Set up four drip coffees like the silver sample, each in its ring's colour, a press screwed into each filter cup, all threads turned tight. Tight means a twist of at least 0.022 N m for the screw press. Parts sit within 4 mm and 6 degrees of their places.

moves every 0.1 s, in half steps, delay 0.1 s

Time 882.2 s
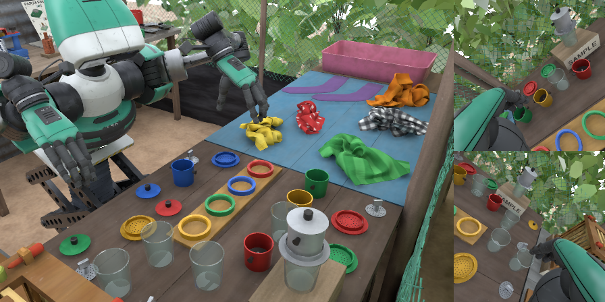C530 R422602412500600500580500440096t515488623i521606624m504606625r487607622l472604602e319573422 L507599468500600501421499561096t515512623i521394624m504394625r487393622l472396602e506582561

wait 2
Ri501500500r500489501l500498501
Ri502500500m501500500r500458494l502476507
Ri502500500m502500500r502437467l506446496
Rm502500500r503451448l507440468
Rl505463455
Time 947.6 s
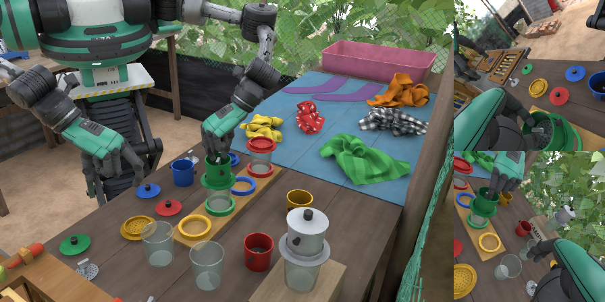C530 R443604407500600501600500491081t515499625i524595626m506596626r490540566l479539559e348528441 L495616447500600501590499543005t515467625i515440626m507455564r490457556l478459551e524557534

L499498503498404501500m500501504r500501504
L500498500497414499500m500501506r500501506
L500500500500418500500m500501504r500501505l501500502
L500500500500420500500m500501504r500502503
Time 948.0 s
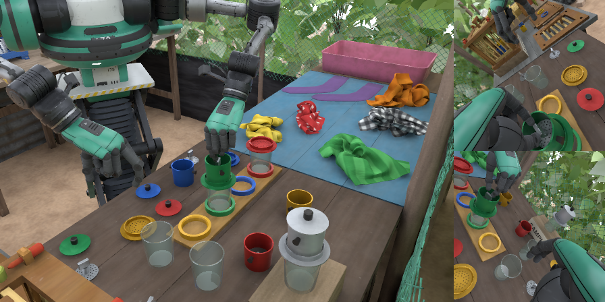C530 R443604407500600501600500491081t515499625i524595626m506596626r490540566l479539559e348528441 L495616448500600501542499591004t515467625i515439626m507456571r490459563l478461556e528553548

L501500502500420500500m500500502r500500502l501500502
L503498501500416500500m500500502r500500501l500500502
L502498499497406499500
L502498499499396498500
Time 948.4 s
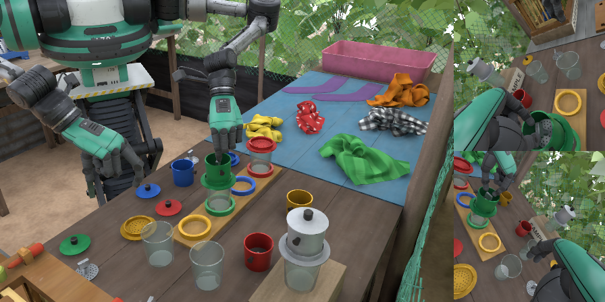C530 R443604407500600501600500491081t515499625i524595626m506596626r490540566l479539559e348528441 L495616448499600501483499599004t515467625i515439626m507457574r490460566l479461559e528553549

L500500500500390500500
L501500502500390500500e471518416
L501500502502398499500
L501502502503416498500
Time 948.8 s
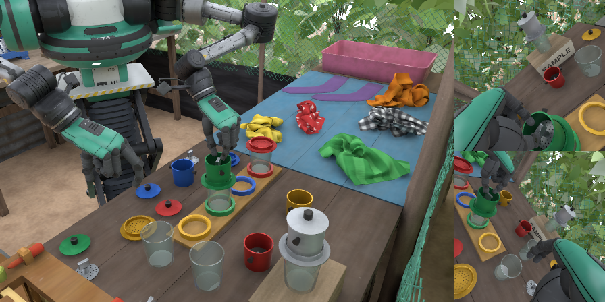C530 R443604407500600501600500491081t515499625i524595626m506596626r490540566l479539559e348528441 L495616448499600500418499557004t515467625i515439626m507457574r490460566l478461559e525557536

L499514503503442498500
L499522503502466499500t500495500i501506500
L501520502t500494500i501507500
L501516502500496500500t500498499i501507499
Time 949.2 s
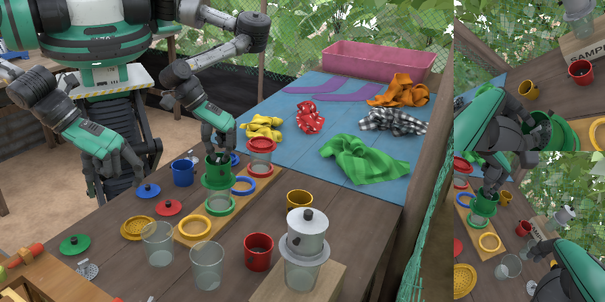C530 R443604407500600501600500491081t515499625i524595626m506596626r490540566l479539559e348528441 L495619448500600500403500523001t515465625i516442626m507457574r490460566l478461559e519561525

Lt500497499
Lt500492497i501507497m500500499r500500499
Lt501487496i502511496m500500497r500500497l501500497
Lt501486495i502512495
Lm500500497r500500497
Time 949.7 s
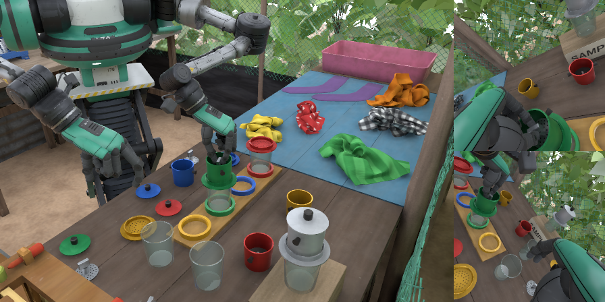C530 R443604407500600501600500491081t515499625i524595626m506596626r490540566l479539559e348528441 L495621449500600500403500523000t515464624i516445626m507457573r490460565l479461558e519562525

L500500500m500500497r500500497l501499498
L500500500500514500500m500500497l501499498
L502502499500536500500t502488496m500500497r500500497l500500498
L502502499500562500500m500500497l500500498
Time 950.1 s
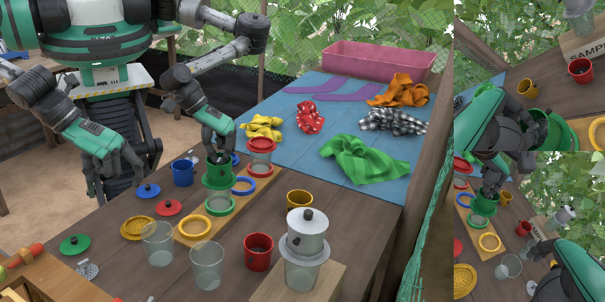C530 R443604407500600501600500491081t515499625i524595626m506596626r490540566l479539559e348528441 L495621448500600500404500526000t515463624i516445625m507457569r490460561l479460555e519562525

L502502499500586500500m500500497r500499497l500500498
L502504499500600500500
L502504499500604500500m500500497r500499498l500499498
L499504498501604502500
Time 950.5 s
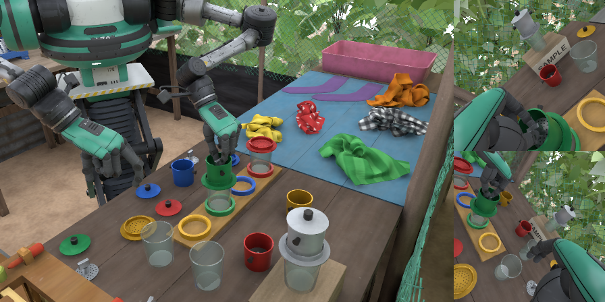C530 R443604407500600501600500491081t515499625i524595626m506596626r490540566l479539559e348528441 L496621448500600501434499575000t515463624i516445625m507456566r490459558l479460552e525559538

L499504498501602502500
L500504500501602502500m500499499r499499499l500499499
L498504501499604503500
L497504499499602503500
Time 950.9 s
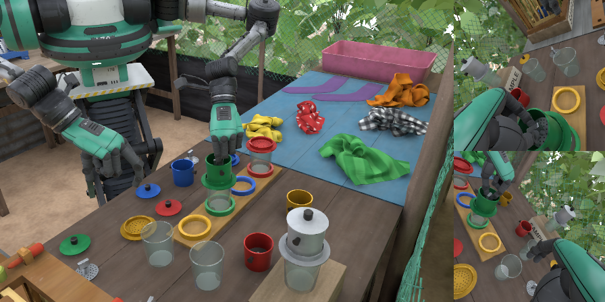C530 R443604407500600501600500491081t515499625i524595626m506596626r490540566l479539559e348528441 L495621448500600502504498600000t515463624i516445625m507456564r490459557l478459551e528555549

L499504498498604501500r500498499
L497504499499606503500
L497504499499604503500
L496504501499604503500
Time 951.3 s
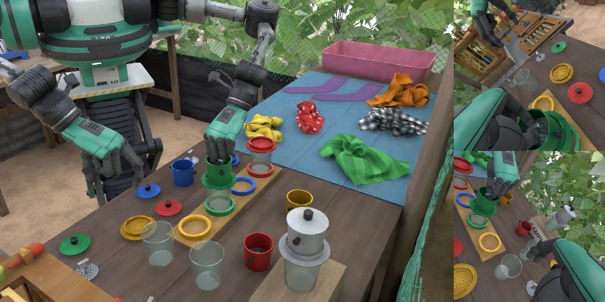C530 R443604407500600501600500491081t515499625i524595626m506596626r490540566l479539559e348528441 L495621447501600501571499570000t515463624i516445625m507455563r490457556l478458550e527557543

L496504501501604502500
L494504502501604502500
L494504502503588501500
L497504502503550501500
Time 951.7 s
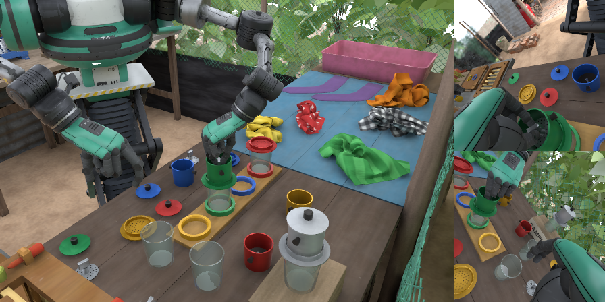C530 R443604407500600501600500491081t515499625i524595626m506596626r490540566l479539559e348528441 L495621447500600499600500502000t515463624i516445625m507455563r490457555l478458550e519561526

hold
hold
L499502503t501489497i502510497
L498502501502500499500t501496499i501504499
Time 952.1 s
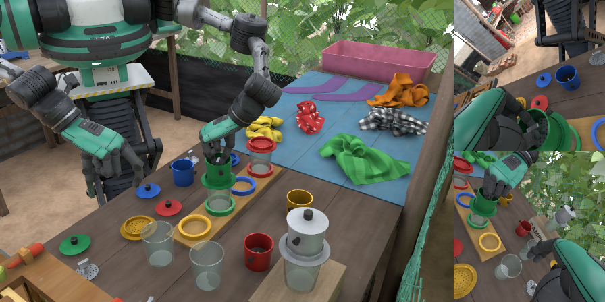C530 R443604407500600501600500491081t515499625i524595626m506596626r490540566l479539559e348528441 L494621447500600500598500480000t515463624i516445625m507455563r490457555l478458550e516561520

L500500500t500501500i500500499
L498498501502496499500t500501500i499499500
L498488501502474499500t500502500i499499500
L501478502500448500500t500502500i500498500e532488548
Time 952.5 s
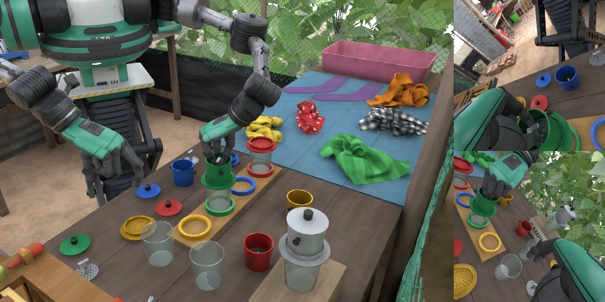C530 R443604407500600501600500491081t515499625i524595626m506596626r490540566l479539559e348528441 L494621447500600501598500481000t515465624i516444625m507455563r490457555l478458550e516561520

L502478503500420500500e542486575
L501484504500400500500i500498500m500500501e544486593
L499492503498392501500i499498500m500501505r500501502l500501503e537484593
L501496502497392499500i499498500m500501504r500502506
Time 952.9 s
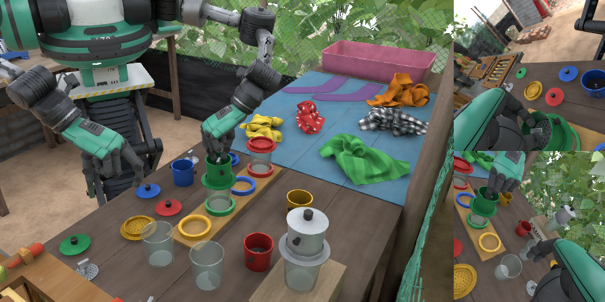C530 R443604407500600501600500491081t515499625i524595626m506596626r490540566l479539559e348528441 L495617448501600501594499534003t515467624i516442625m507455563r490457555l478458550e524558534

L500498500497400499500m499501507r500502504l501502506
L498500501498410501500i500499500r500502506l501501503
L498500501500416500500m500500505r500501505
L500498500500416500500r500501505l500500502
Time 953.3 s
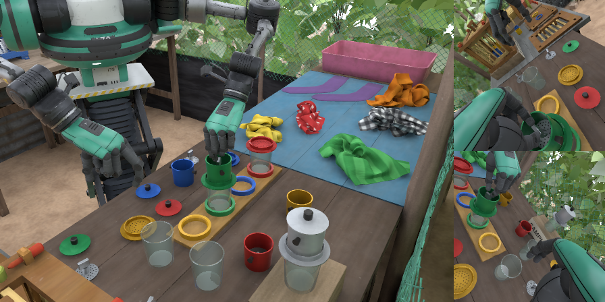C530 R443604407500600501600500491081t515499625i524595626m506596626r490540566l479539559e348528441 L495617448501600501546499589003t515467624i516440625m506457571r490459561l479460556e528555548

L500498500498414501500m500500502r500500502
L501500502497406499500r500500501
L503500501499394498500l500500502
L502498499499388498500
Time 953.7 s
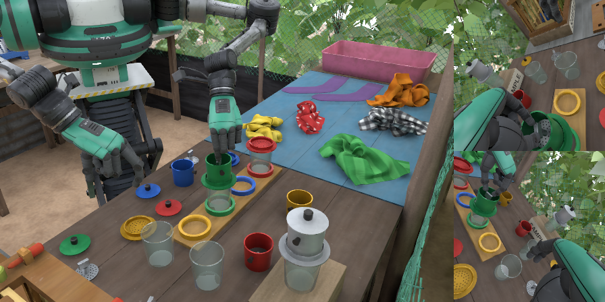C530 R443604407500600501600500491081t515499625i524595626m506596626r490540566l479539559e348528441 L495617449500600501484499599003t515467624i516439625m506457574r490460566l478460557e528556549

L502500499500386500500
L500500500500392500500e466522412
L501500502502402499500
L501504502503424498500
